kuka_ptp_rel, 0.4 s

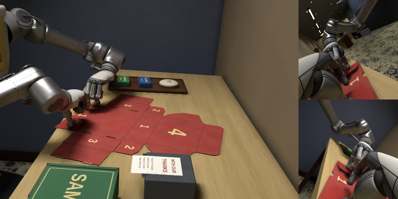R joints 45 56 -43 121 106 -48 -35, 528 -62 22, -1 43 -90, -1 90 43, 16, tips 16 28 122, 18 73 124, 7 47 80, -11 44 71. L joints 43 53 -40 122 100 -50 -31, 526 54 22, 0 -42 -91, -1 91 -42, 15, tips 16 -28 122, 18 -73 124, 7 -47 80, -11 -43 72. Torso joints 547. Base. Camera 1029 -963 473, -25 90 -35, 96 29 6

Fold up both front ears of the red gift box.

R: PTP_REL {A1 3.21, A2 3.19, A3 3.47, A4 1.59, A5 3.68, A6 -3.03, A7 3.29}
R: GRIP(16.5)
L: PTP_REL {A1 3.45, A2 3.02, A3 3.48, A4 1.47, A5 4.06, A6 -2.90, A7 3.26}
L: GRIP(17.2)
